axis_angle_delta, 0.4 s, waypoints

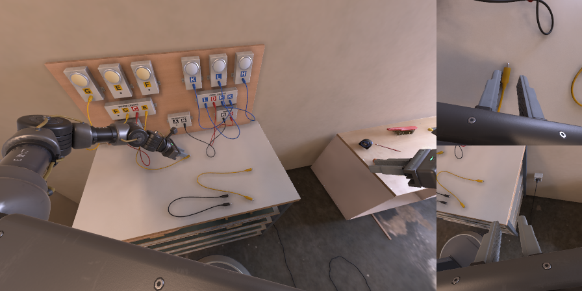R 486 -389 333, 44 48 -76, 74 -67 1, 25. L 599 308 58, 42 -39 -82, -68 -73 1, 25. Base. Head 12 50. Camera 125 17 746, 63 14 -77, 21 -98 0

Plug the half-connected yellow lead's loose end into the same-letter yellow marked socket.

right position: 0.1 -0.1 0.0; rotation: 0.81 0.06 -0.58 0.2
left position: 0.9 -0.5 -3.7; rotation: -0.11 -0.65 0.75 1.1
base: 0.0 0.0 0.0
head: -0.2 0.0
